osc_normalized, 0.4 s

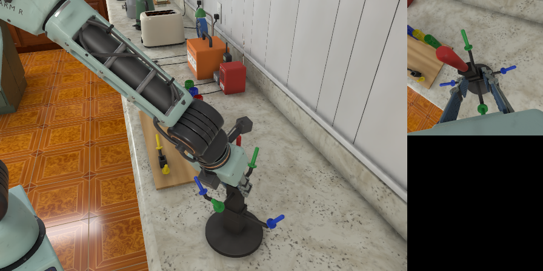R 475 -205 174, 49 14 -86, 29 -96 1, 37. Base. Camera 101 -559 680, 51 64 -58, 77 -64 -2

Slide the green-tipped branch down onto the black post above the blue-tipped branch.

[0.001, -0.004, 0.000, 0.013, 0.001, -0.002, 0.20, 0.000, 0.000, 0.000]
